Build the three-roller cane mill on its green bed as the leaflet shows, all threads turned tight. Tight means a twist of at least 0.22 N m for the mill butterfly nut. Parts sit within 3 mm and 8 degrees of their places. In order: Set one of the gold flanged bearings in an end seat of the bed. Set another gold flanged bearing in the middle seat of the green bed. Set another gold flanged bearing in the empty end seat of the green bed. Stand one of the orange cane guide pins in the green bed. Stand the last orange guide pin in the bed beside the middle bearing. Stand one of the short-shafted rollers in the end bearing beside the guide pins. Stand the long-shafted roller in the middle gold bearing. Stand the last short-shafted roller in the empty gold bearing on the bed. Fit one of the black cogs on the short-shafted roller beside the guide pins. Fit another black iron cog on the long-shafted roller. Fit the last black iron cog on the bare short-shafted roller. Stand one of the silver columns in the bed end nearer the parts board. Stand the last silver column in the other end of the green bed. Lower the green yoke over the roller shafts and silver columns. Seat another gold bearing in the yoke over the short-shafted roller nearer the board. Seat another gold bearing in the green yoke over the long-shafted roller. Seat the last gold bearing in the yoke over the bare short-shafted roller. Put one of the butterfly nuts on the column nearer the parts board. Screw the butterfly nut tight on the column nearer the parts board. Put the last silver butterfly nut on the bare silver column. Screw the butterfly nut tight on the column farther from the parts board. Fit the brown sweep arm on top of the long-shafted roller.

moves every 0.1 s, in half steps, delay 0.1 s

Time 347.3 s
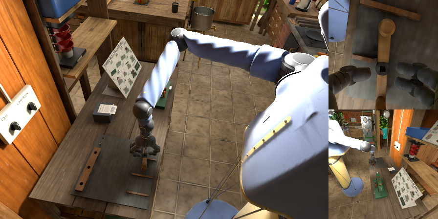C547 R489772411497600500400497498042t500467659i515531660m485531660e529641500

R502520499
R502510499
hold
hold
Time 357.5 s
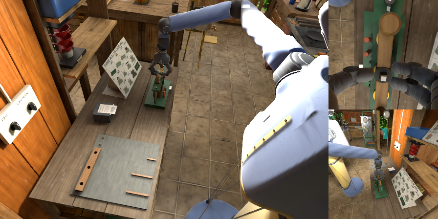C547 R507733550497600499401497515032t500471659i515525660m485525660e612610550

hold
hold
R503488498e497492500
R503470498
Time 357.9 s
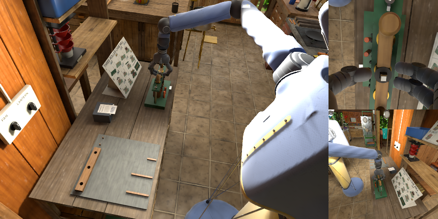C547 R507733550497600499401497515038t500469659i515529660m485529660e612610550

R500448497
R502430496
R502416496
R500414497e503472498
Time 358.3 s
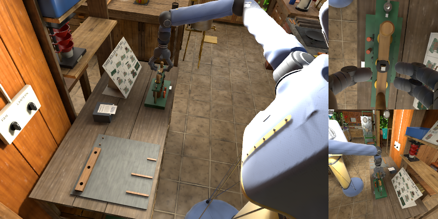C547 R507721550497600499401497515038t500469659i515529660m485530660e615606550

R500418497e500472497
R499426496e497464495
R502440496e493460493
R500456497e494472495
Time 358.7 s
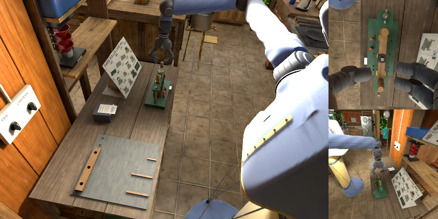C547 R507704550497600499401497515038t500469659i515529660m485530660e617599550

R500472497
hold
hold
hold
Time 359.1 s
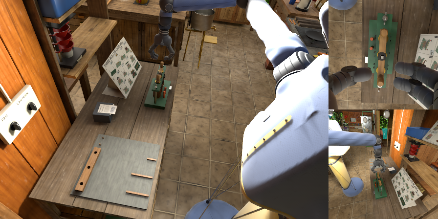C547 R507700550497600499401497515038t500469659i515529660m485530660e617595549

hold
hold
hold
hold
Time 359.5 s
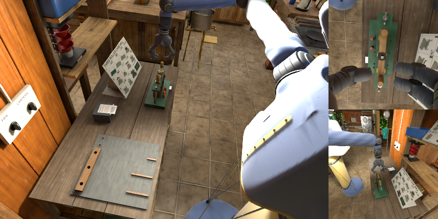C547 R507700550497600499401497515038t500469659i515529660m485530660e617595549

hold
hold
hold
hold
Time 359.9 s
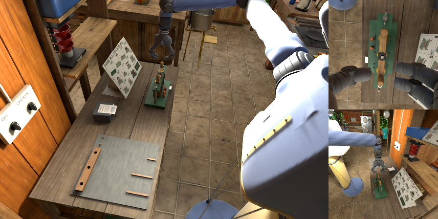C547 R507700550497600499401497515038t500469659i515529660m485530660e617595549

done
